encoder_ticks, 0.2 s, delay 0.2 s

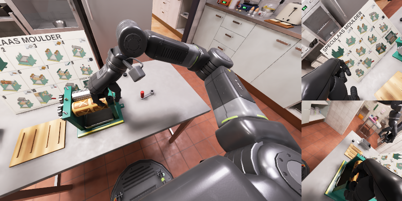R joints 96 33 -70 113 101 -71 -9, 393 2 959, 0 0 -100, 1 100 0, 22, tips 14 21 125, 15 71 126, 6 44 74, -10 41 66, -22 40 59. L joints 140 73 -114 102 94 -68 18, 511 378 1013, 0 0 -100, -98 19 0, 17, tips 17 -24 106, 17 -69 107, 6 -44 74, -10 -40 66, -21 -40 59. Torso joints 191. Base. Camera 141 -31 1266, 53 -29 -80, -40 -91 6
3145,2420,1252,3332,3199,1236,1949,22,14,21,125,15,71,126,6,44,74,-10,41,66,-22,40,59,3646,2882,755,3208,3115,1272,2251,17,17,-24,106,17,-69,107,6,-44,74,-10,-40,66,-21,-40,59,191,0,0,2048

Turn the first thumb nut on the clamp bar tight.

3150,2399,1242,3250,3214,1230,1887,19,15,23,124,15,70,126,6,44,74,-10,41,66,-22,40,59,3645,2880,755,3204,3116,1272,2249,18,17,-24,106,17,-69,107,6,-44,74,-10,-40,66,-22,-39,58,191,0,0,2049
